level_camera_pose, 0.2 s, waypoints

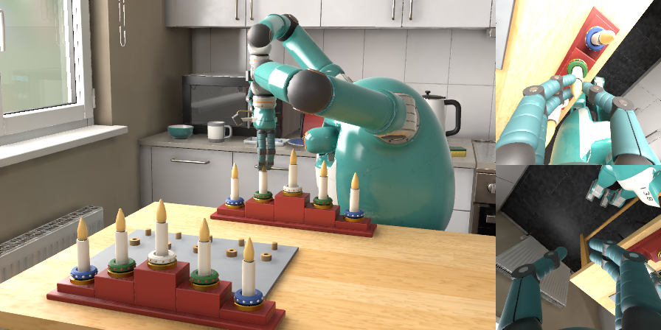R 38 218 1850, 1 100 1, 55 0 -84, 34, tips 0 -26 146, 12 24 146, -12 25 147. L 44 312 1554, 0 100 0, -19 0 98, 7, tips 0 12 145, 12 -12 146, -12 -12 146. Base. Camera 467, 0 20 98, 100 -1 0
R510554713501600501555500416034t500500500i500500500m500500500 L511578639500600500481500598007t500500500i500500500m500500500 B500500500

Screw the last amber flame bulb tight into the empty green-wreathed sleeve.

R509554713t500501500 L511578639499600500528501596000t500491495i500508496m500508497
